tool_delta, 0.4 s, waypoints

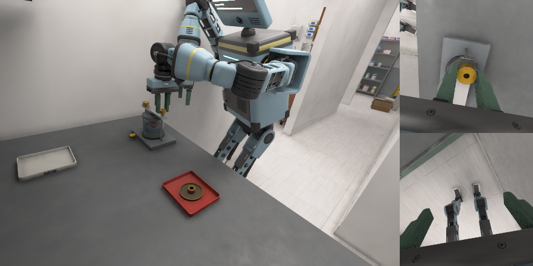R -49 343 1046, 0 100 0, -40 0 91, 110. L -115 293 740, 0 100 0, -79 0 -62, 27. Base. Camera 461, 5 46 89, 99 -12 0

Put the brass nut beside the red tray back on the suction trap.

L500500508500499501473 B500500500
